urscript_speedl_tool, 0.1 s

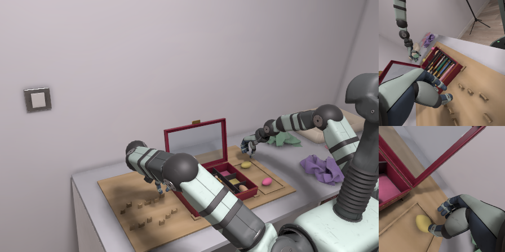R 329 739 1240, 1 100 0, -54 0 84, 34, tips 13 16 105, 18 63 105, 3 62 105, -10 63 102. L -31 704 891, 1 100 0, -85 1 -52, 4, tips 13 -27 105, 13 -51 105, 6 -36 62, -8 -34 55. Base. Camera 1670, 4 45 89, 100 -8 0

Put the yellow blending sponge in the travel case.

speedl(in_tool([-0.003, 0.000, 0.056, 0.00, 0.00, 0.00]), a=5) # right
rq_move(137) # right
set_thumb([-0.002, -0.031, 0.002]) # right
set_index([0.001, 0.037, 0.007]) # right
set_middle([0.000, 0.031, 0.002]) # right
set_ring([0.005, 0.033, -0.005]) # right
speedl(in_tool([0.000, 0.000, 0.000, 0.00, 0.00, 0.00]), a=5) # left
rq_move(241) # left
set_thumb([0.000, 0.000, 0.000]) # left
set_index([0.000, 0.000, 0.000]) # left
set_middle([0.000, 0.000, 0.000]) # left
set_ring([0.000, 0.000, 0.000]) # left
set_base([0.000, 0.000, 0.00])
